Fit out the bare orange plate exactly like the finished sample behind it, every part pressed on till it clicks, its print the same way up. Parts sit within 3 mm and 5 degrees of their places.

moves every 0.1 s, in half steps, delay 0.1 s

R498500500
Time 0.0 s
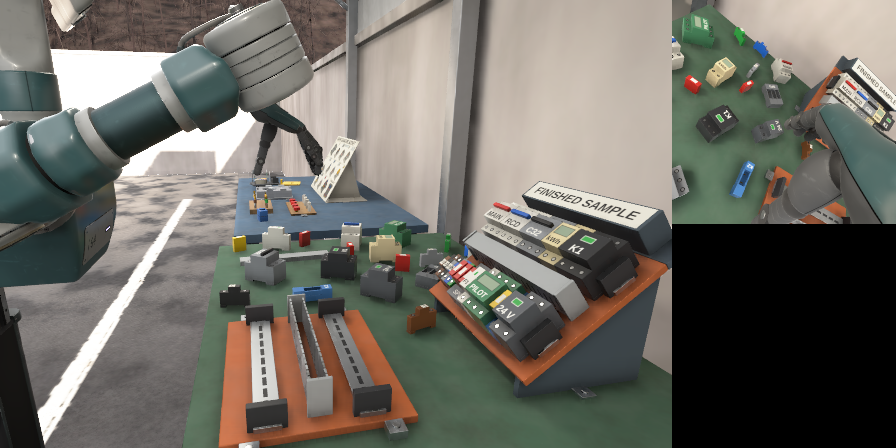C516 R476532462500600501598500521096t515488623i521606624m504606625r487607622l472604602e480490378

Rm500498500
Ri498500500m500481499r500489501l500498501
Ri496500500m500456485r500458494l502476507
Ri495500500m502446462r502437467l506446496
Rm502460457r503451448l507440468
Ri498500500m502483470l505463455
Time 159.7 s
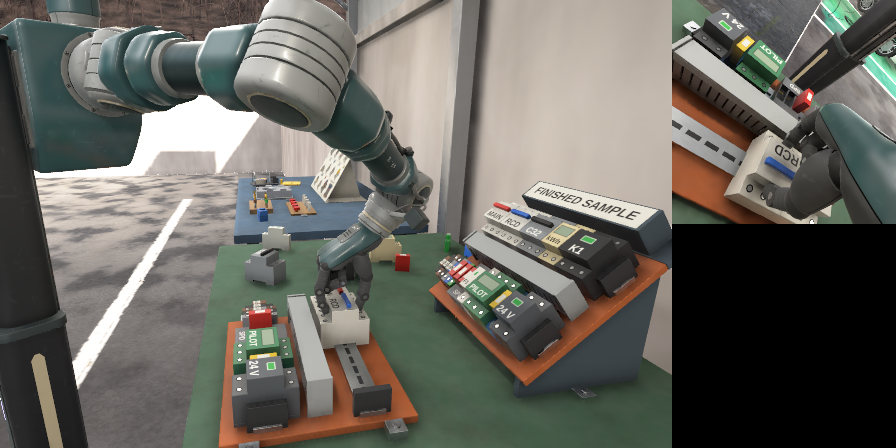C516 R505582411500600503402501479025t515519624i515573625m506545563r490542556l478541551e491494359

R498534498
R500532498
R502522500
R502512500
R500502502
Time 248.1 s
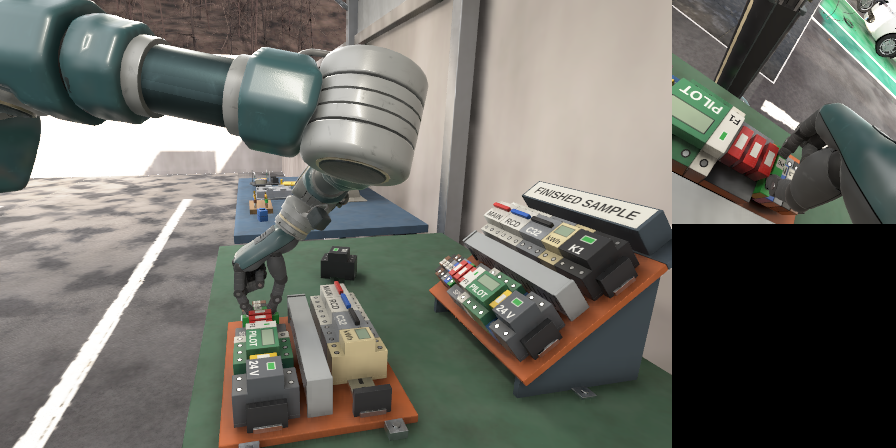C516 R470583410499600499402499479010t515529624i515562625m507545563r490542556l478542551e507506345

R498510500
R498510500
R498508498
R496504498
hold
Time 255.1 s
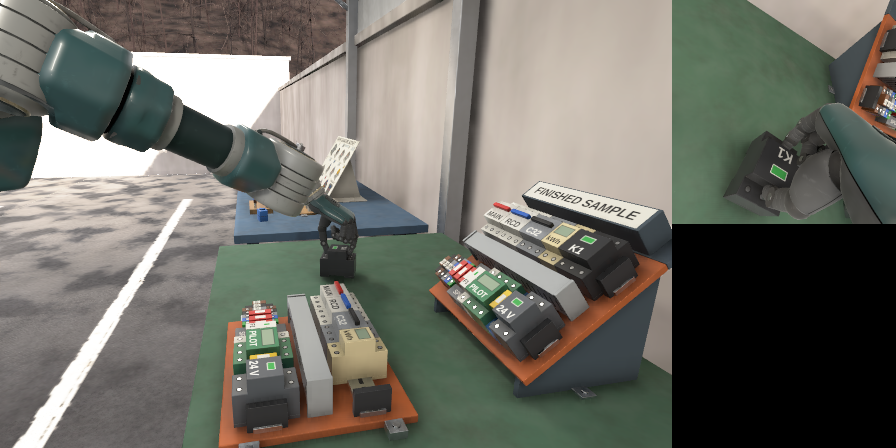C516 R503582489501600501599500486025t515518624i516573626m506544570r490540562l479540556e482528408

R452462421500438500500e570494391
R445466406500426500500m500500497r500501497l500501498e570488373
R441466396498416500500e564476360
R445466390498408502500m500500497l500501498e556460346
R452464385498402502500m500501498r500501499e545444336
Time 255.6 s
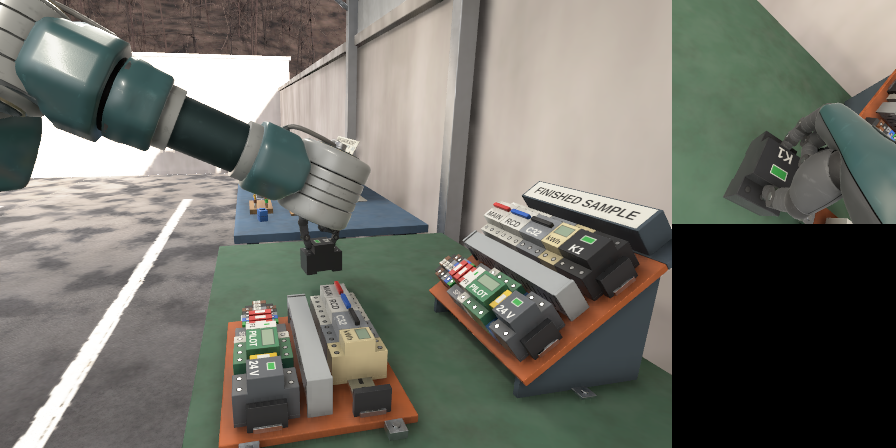C516 R492573469501600501591498541025t515518624i516572625m506544565r490541558l479540553e498526379

R460464384498402502500e531430331
R469464387500404500500e513418335
R479470394500406502500r499501499l500501499
R491478402498412502500
R500484415500424502500
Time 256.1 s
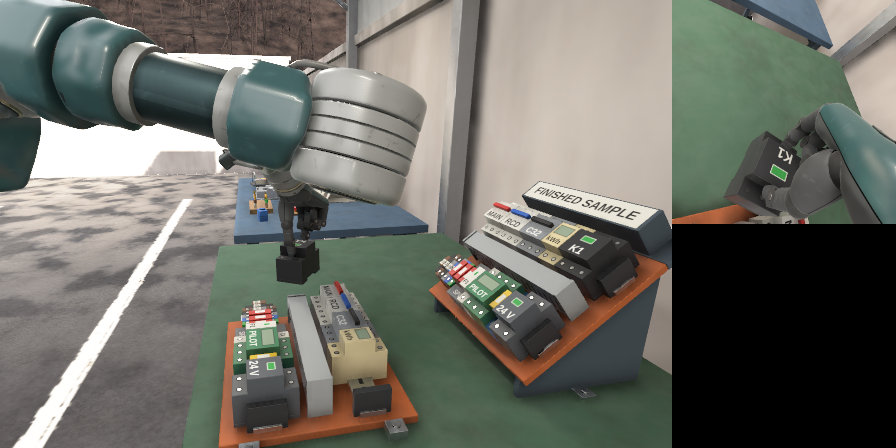C516 R484565439501600501528499596026t515518624i516572625m506545563r490542557l478541551e505508338

R503486425500432502500
R508486429500436502500
R514486430500438502500
R520488431502438500500
R522488431502436500500
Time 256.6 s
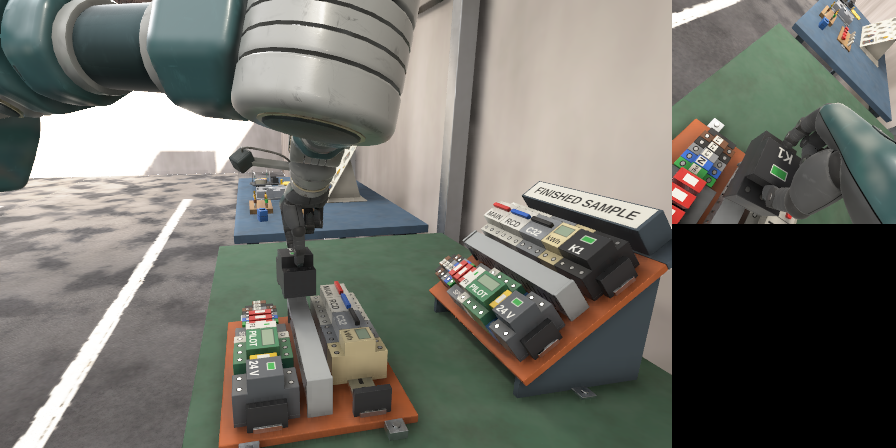C516 R485562419501600500467500594026t515518624i516572625m506545563r490542556l478542551e498495317

R527488422500428502500
R536488411500420502500
R547490402500412500500
R560494396498406500500
R570498397498404500500
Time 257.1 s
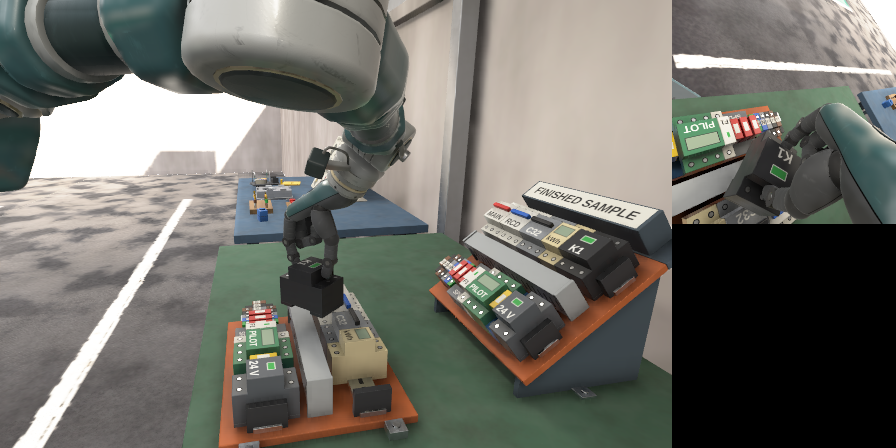C516 R495560394502600502411501545026t515518624i516572625m506545563r490542556l478542551e495491311

R577504402498408500500
R567520420498426500500
R549536440498446500500
R526546465498468500500
R510548485t502518496i501483496r500501500
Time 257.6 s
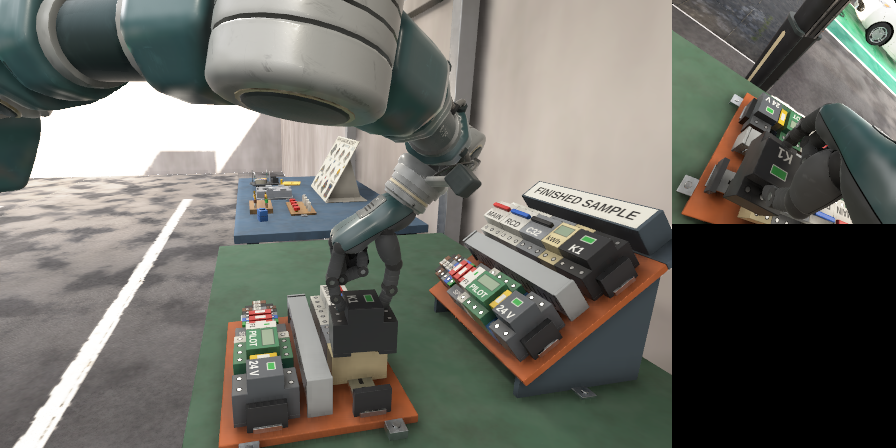C516 R511564375501600502401501484026t515518624i516572625m506545563r490542556l478542551e497493314

R500534498498498498500
hold
R498500498
hold
hold
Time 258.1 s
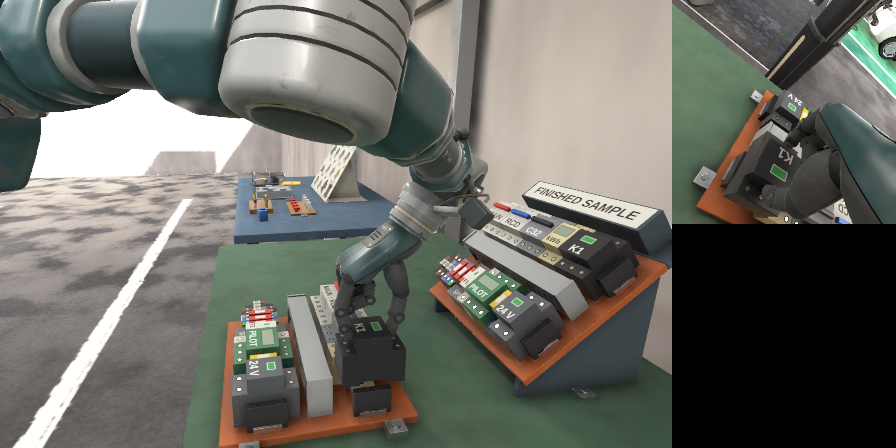C516 R513571373501600501402501479026t516518624i514572625m506545563r490543556l478542551e498495316

hold
R496494504500498500500
R495490507
R495488507502498500500
R495488505
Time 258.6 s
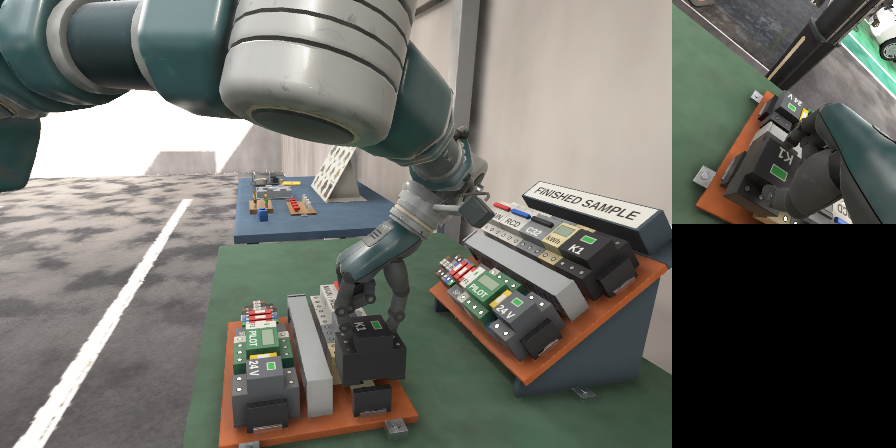C516 R513571373501600501402501478026t516518624i514572625m506545563r490543556l478542551e498495316

R495488505502498500500
R493490507
R495500505
R496512502t500518497
R498520500
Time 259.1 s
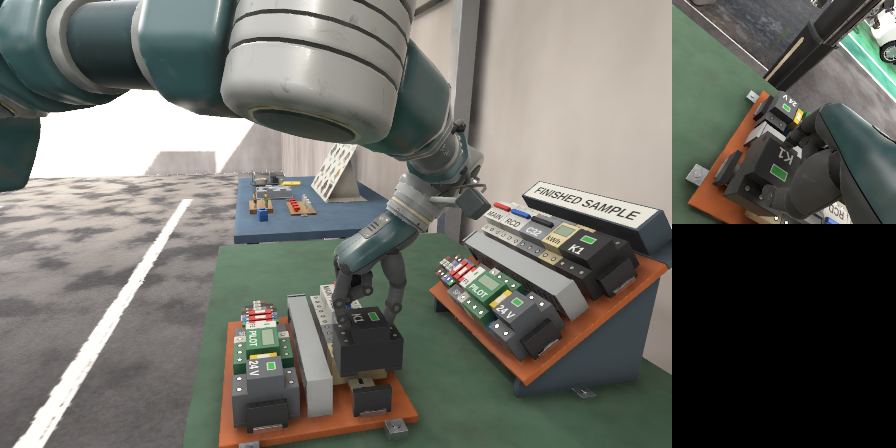C516 R512569375501600502403501477026t516518624i514572625m506545563r490543556l478542551e498495317

R496522500
R496516500500498500500
R496510500
hold
R498500498
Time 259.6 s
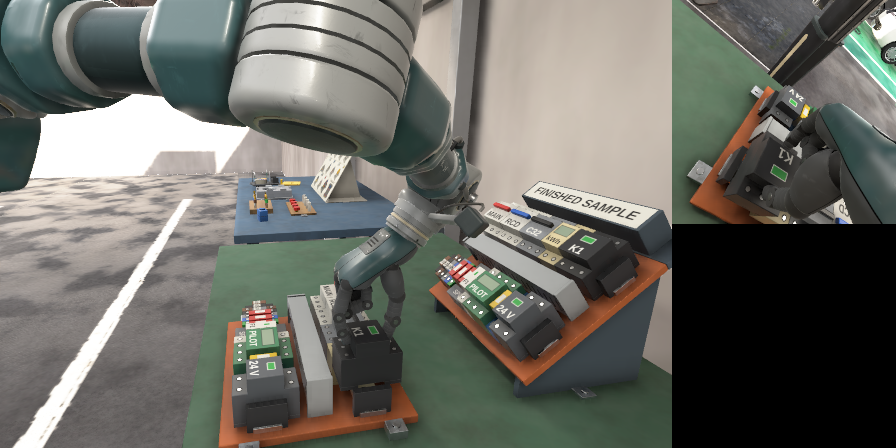C516 R512574375500600502403501476026t515518624i514572625m506545563r490543556l478542551e499497318

hold
hold
R496512498
R496526498
R496532498
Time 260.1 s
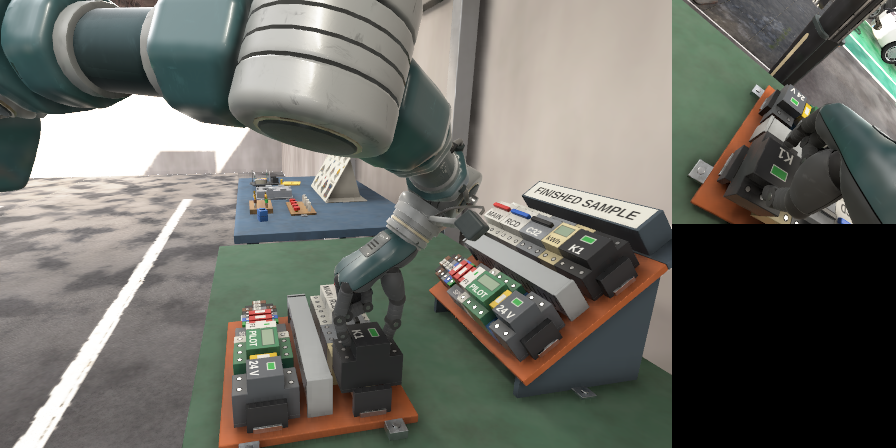C516 R512576375500600502403501476026t515518624i514572625m506545563r490543556l478542551e499497318

R498530500
R498528498
R496526496e505502509
R496528496
R498534496
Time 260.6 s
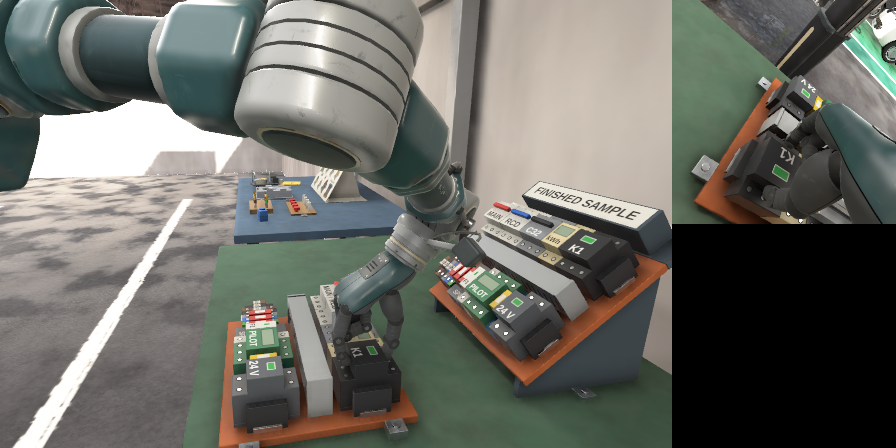C516 R512583375500600502403501476026t514518624i514572625m506545563r490543556l478542551e500499320

R498534496498500500500
R500532496
R500524496498500500500
R500512496
R500502498
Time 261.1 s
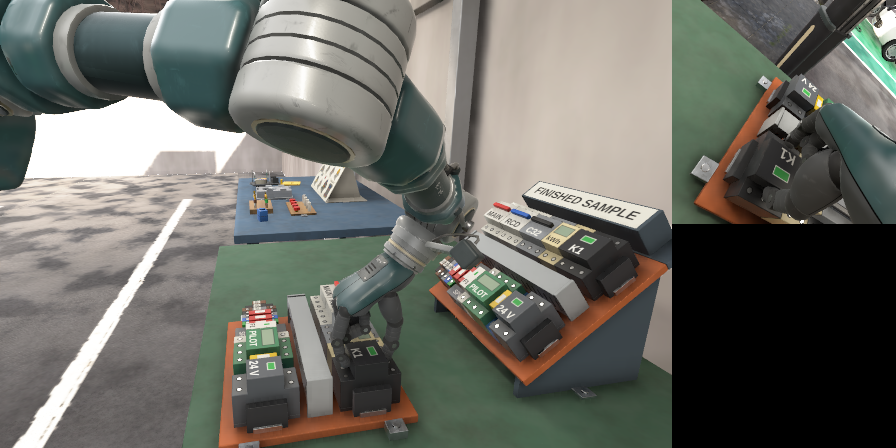C516 R512583375501600502403501477026t514517624i514571624m506545563r490543556l478542551e500499321

R498494498
R498492498t502517497
hold
Ri503482496
R496496498
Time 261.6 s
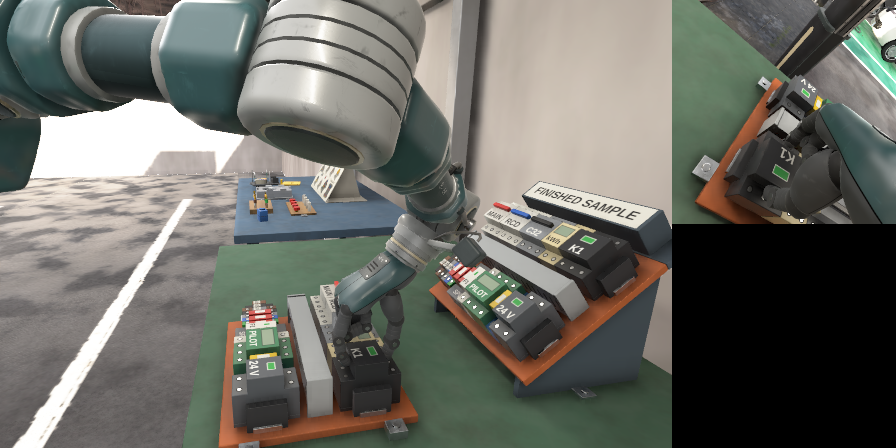C516 R512582375500600502403501477026t514518624i514573625m506545563r490543556l478542551e500499320

Rt502512498i503486497
Rt501504499i501495499
R498494498t500499500i500501500
Ri499502500
R498490498t500499500i500502500
R498474502t500498500i500502500
R501456510t500495500i500506500m500500502r500499501l500499501
R512448533t500493500i500509500m500499505r500500503
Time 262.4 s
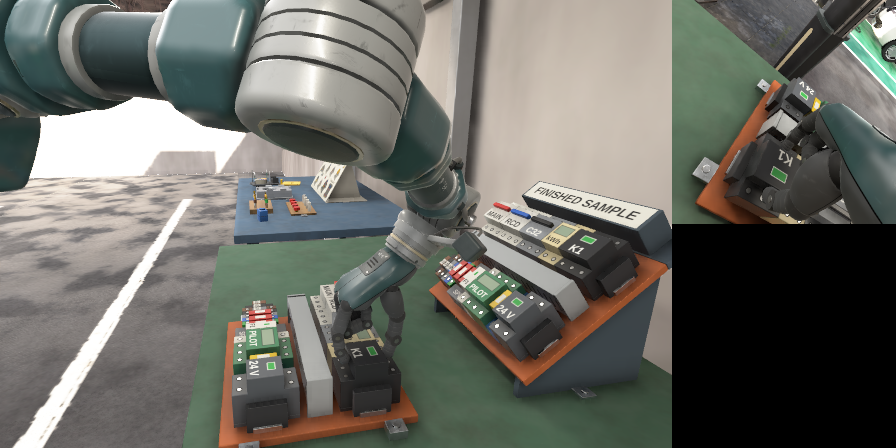C516 R512580375500600502403501477030t514515624i514575625m506545563r490543556l478542551e500498320

R523448560t501495500m500500506r500498506l501498505
R536452586i501504500m500500506r500499503l501499504
R544454604m500500505r500497504l501499506
R547454609m500499504r500498504
R547454609l500499503
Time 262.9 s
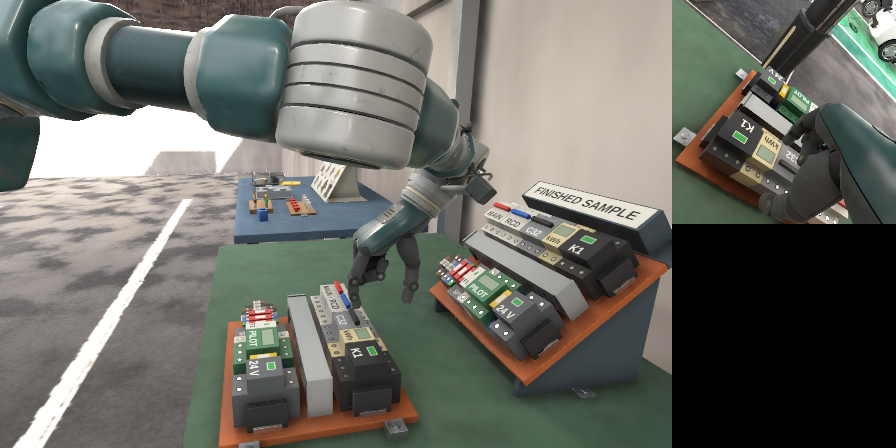C516 R520567392500600502403501477040t515509624i515584625m506544571r490541561l478540556e504502332

R544456604m500500502r500500502e516506617
R541460596r500501501l500500501e510494620
R531468573r500501501
R520478550
R509488521
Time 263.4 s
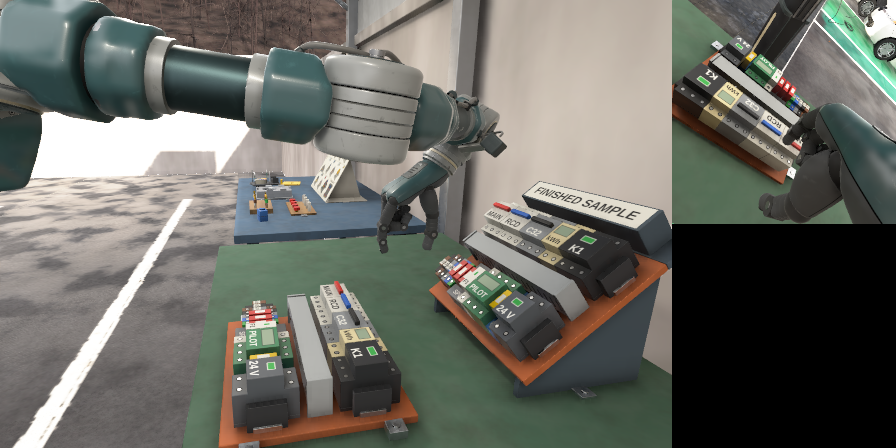C516 R531556418500600502403500477040t515509624i515584625m506544574r490540565l478539559e508504361

R501494506
hold
hold
hold
hold
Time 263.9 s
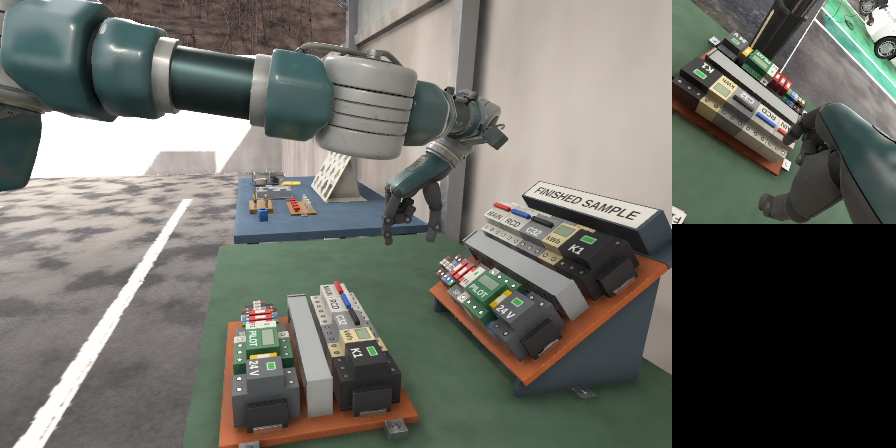C516 R533555421500600502403501477040t515509624i515584625m506544574r490540566l478539560e508503365

hold
hold
hold
hold
hold
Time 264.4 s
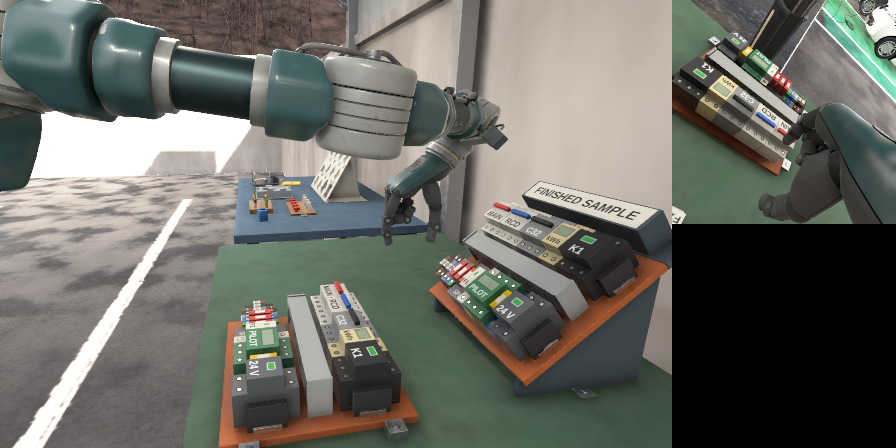C516 R533555421500600502403501477040t515509624i515584625m506544574r490540566l478539560e508503365

hold
hold
hold
hold
hold
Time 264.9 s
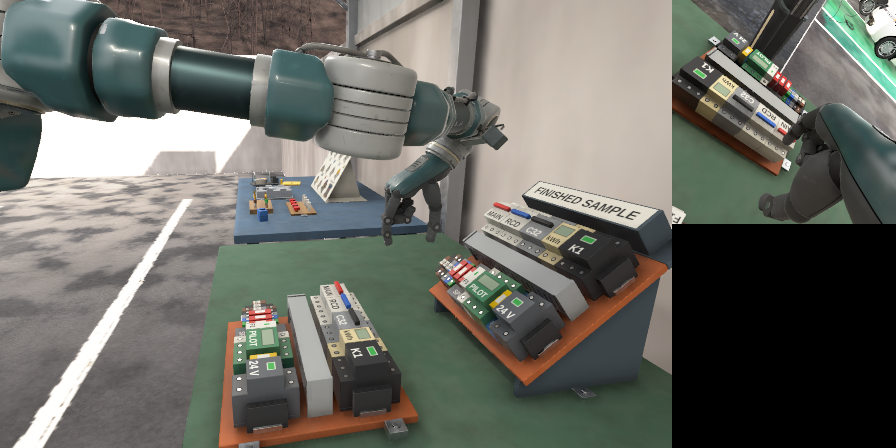C516 R533555421500600502403501477040t515509624i515584625m506544574r490540566l478539560e508503365

done
